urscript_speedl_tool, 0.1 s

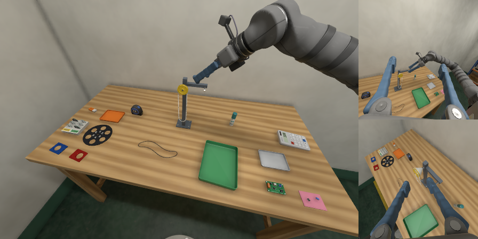R 89 246 502, -51 73 46, 66 -1 75, 50. L -139 -37 223, 70 7 71, 71 -2 -70, 124. Camera 631, 0 69 72, 100 0 0

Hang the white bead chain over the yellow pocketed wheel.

speedl(in_tool([-0.003, 0.001, -0.008, 0.00, 0.00, 0.00]), a=5) # right
rq_move(153) # right
speedl(in_tool([0.000, 0.000, 0.000, 0.00, 0.00, 0.00]), a=5) # left
rq_move(0) # left
